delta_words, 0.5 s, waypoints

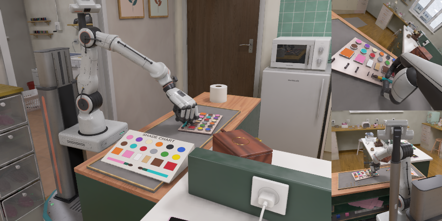R 85 514 1267, 0 100 0, 82 0 -57, 0, tips 25 51 155, 26 79 157, 9 64 89, -14 61 79, -31 59 72. Base. Camera 535, -1 33 95, 100 4 0

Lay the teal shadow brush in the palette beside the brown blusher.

R right 0 tipaway 0 open 4t499498500i499505500m500499508r500498506l501498505
